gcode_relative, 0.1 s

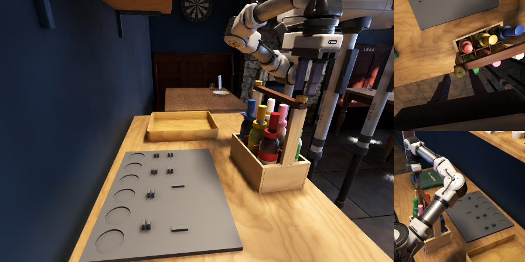R 484 441 331, 0 -1 -100, -8 -100 1, 43. Base. Camera 843 896 427, -16 -90 -40, -99 17 2

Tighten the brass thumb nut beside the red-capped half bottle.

G91 G1 X-7.5 Y-0.9 Z4.1 A0.0 B0.0 C1.3 S56.5
